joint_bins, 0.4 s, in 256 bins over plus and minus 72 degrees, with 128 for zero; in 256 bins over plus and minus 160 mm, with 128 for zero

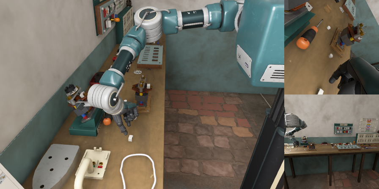R joints 86 -2 -118 70 -81 101 -19, 466 22 859, -25 2 -97, -9 -100 0, 19, tips 15 23 124, 15 70 125, 7 44 75, -10 40 66, -22 40 59. Torso joints 738. Base. Camera 344 642 1375, 9 -86 -51, -99 -10 0

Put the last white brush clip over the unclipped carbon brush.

126 128 130 128 126 129 128 51 128 128 128 128 128 128 128 128 128 128 128 128 128 128 128 128 128 128 128
